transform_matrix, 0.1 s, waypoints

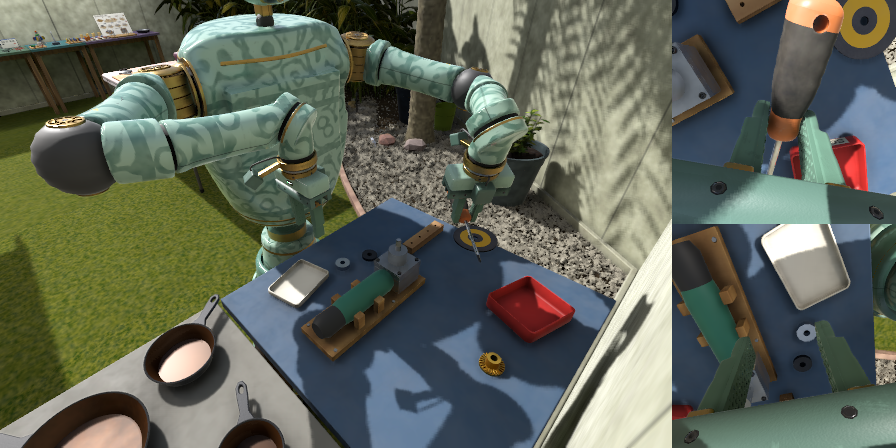R 344 -105 185, 1 5 -100, -100 -7 -1, 51. L 506 168 169, -19 12 -98, 55 83 -1, 25. Base. Camera 839 -375 585, -67 45 -58, 59 81 -5
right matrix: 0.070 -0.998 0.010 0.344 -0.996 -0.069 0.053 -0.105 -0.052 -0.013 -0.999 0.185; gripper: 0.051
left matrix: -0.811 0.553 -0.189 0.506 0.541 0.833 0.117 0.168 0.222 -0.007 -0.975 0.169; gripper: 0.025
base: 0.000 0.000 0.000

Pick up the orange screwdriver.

right matrix: -0.059 -0.995 0.083 0.355 -0.961 0.079 0.265 -0.061 -0.271 -0.064 -0.961 0.202; gripper: 0.056
left matrix: -0.939 0.140 -0.316 0.488 0.136 0.990 0.034 0.153 0.317 -0.011 -0.948 0.178; gripper: 0.000
base: 0.000 0.000 0.001
